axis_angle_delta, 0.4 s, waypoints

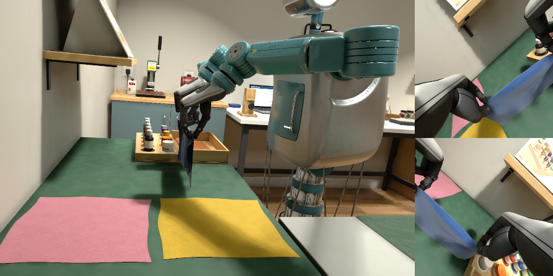R 500 43 961, 0 3 -100, 100 -6 0, 0, tips 10 39 124, 18 46 124, 6 45 63. L 512 233 957, -1 -3 -100, -100 5 1, 0, tips 17 -42 123, 18 -57 124, 7 -45 63. Base. Camera 675 1000 1131, -25 -94 -22, -97 23 9

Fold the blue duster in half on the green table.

right position: -0.8 0.0 -0.2; thumb: 0.7 1.9 -0.7; index: 0.3 -1.8 -0.9; middle: 0.0 0.0 0.1
left position: -0.8 0.0 -0.1; thumb: 0.0 -1.2 -0.5; index: 0.2 1.5 -0.6; middle: 0.0 0.0 0.0
base: 0.0 0.0 0.0
